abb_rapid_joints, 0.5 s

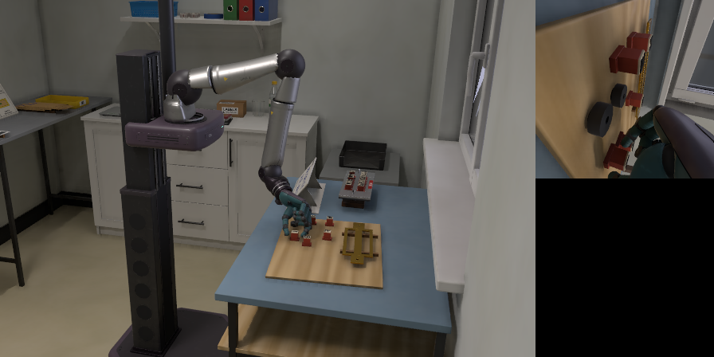R joints -5 76 -6 112 44 -65 -56, 472 -167 30, 3 -83 -56, 100 3 0, 20, tips 15 22 125, 15 71 125, 7 43 73, -10 41 63, -21 39 58. Torso joints 846. Base. Camera 750 -1660 750, -22 91 -34, 97 24 1
MoveAbsJ [-5.0,76.3,-6.1,111.8,44.0,-64.7,-56.4], vmax, fine, tool0;
g_MoveTo 19.9;
Set_thumb [14.9,22.2,124.5];
Set_index [14.8,71.2,125.0];
Set_middle [6.5,43.1,72.9];
Set_ring [-9.6,40.9,62.7];
Set_little [-21.4,39.2,58.0];
Set_torso [846.1];
Set_base [0.0,0.0,0.0];

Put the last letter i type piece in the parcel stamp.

MoveAbsJ [19.2,60.4,0.1,118.3,7.8,-42.3,-37.0], vmax, fine, tool0;
g_MoveTo 19.8;
Set_thumb [15.0,22.3,124.7];
Set_index [15.1,70.5,124.9];
Set_middle [6.5,43.1,74.4];
Set_ring [-9.6,40.8,65.3];
Set_little [-21.4,39.2,59.1];
Set_base [0.0,0.1,0.0];
